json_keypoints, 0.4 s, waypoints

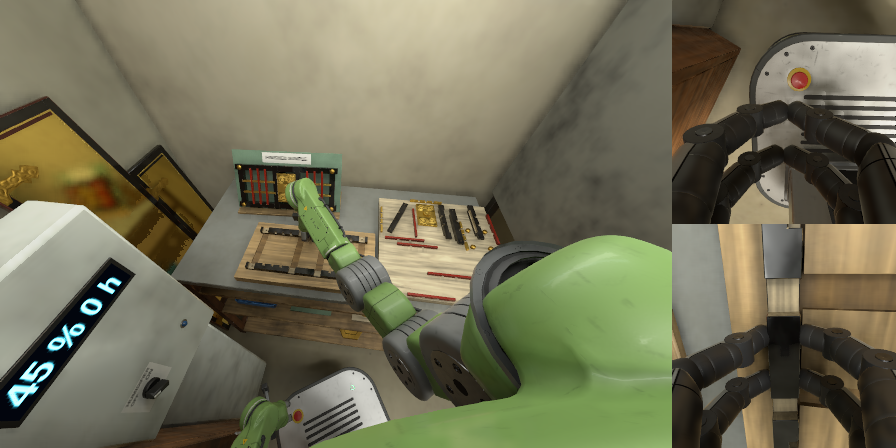R 618 -146 809, 14 -10 -99, -86 48 -17, 16, tips 19 -15 146, 18 16 147, -18 16 146, -18 -16 146. L 158 157 492, 0 0 -100, 0 -100 0, 0, tips 18 8 146, 18 -4 146, -18 -6 146, -18 6 146. Base. Head -22 50. Camera 103 -30 1499, 59 -24 -77, -38 -92 0
{"right": {"points": [601.5, -134.5, 927.1, 633.8, -154.8, 812.0, 602.9, -137.8, 805.9], "thumb": [18.8, -15.4, 146.2], "index": [18.4, 16.4, 146.5], "middle": [-18.4, 16.0, 146.1], "ring": [-18.4, -15.9, 146.0]}, "left": {"points": [158.3, 157.2, 612.0, 158.1, 147.3, 492.0, 158.1, 167.3, 492.0], "thumb": [18.4, 8.5, 145.8], "index": [18.4, -4.4, 146.2], "middle": [-18.4, -6.4, 145.8], "ring": [-18.4, 6.5, 146.1]}, "base": [0.0, 0.0, 0.000], "head": [-0.391, 0.879]}

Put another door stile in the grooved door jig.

{"right": {"points": [604.8, -137.0, 924.6, 625.4, -149.0, 806.6, 607.3, -138.9, 804.2], "thumb": [18.7, 3.6, 137.3], "index": [18.4, -12.6, 132.5], "middle": [-18.4, -11.0, 133.2], "ring": [-18.4, 9.1, 134.0]}, "left": {"points": [158.5, 157.5, 612.3, 158.4, 147.5, 492.3, 158.4, 167.5, 492.3], "thumb": [18.4, 6.6, 144.7], "index": [18.4, -1.7, 144.6], "middle": [-18.4, -2.8, 144.5], "ring": [-18.4, 2.5, 144.6]}, "base": [0.2, 0.1, 0.000]}
